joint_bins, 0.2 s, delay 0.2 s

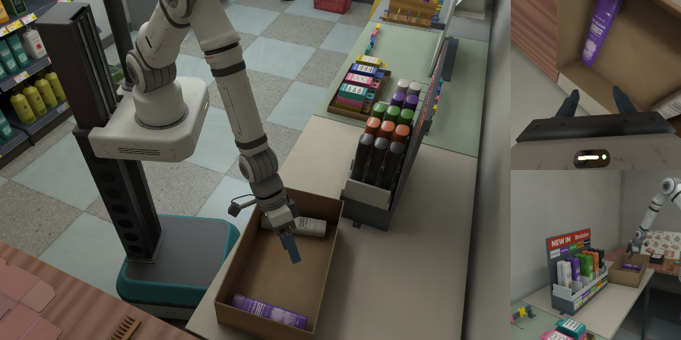R joints 45 38 116 8 -7 105, 478 -424 168, 38 -40 -83, -27 81 -51, 63. Torso joints 608. Base. Camera 456 -936 937, -8 70 -71, 99 11 -1

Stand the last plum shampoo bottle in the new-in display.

135 133 114 96 152 179 147 128 128 128 128
